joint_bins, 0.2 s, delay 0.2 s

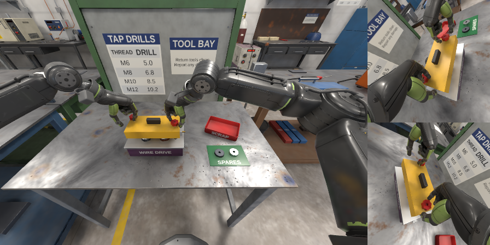R joints 101 24 -84 99 83 -66 30, 481 35 1008, 0 0 -100, 67 75 0, 25, tips 15 19 124, 15 74 125, 6 44 74, -10 40 67, -21 39 60. L joints 100 62 -83 103 101 -67 -5, 486 222 1009, 1 -1 -100, -67 74 -1, 22, tips 15 -19 125, 16 -69 125, 6 -43 74, -10 -40 66, -22 -39 60. Torso joints 340. Base. Head 0 40. Camera 105 1 1318, 77 0 -64, 0 -100 0

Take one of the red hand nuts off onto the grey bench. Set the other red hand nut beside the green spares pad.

131 129 124 129 130 131 129 66 128 128 128 128 128 128 128 128 128 128 128 128 128 128 128 129 122 126 121 128 129 127 69 128 128 128 128 127 128 128 128 128 128 128 128 128 128 128 128 128 128 128 128 128
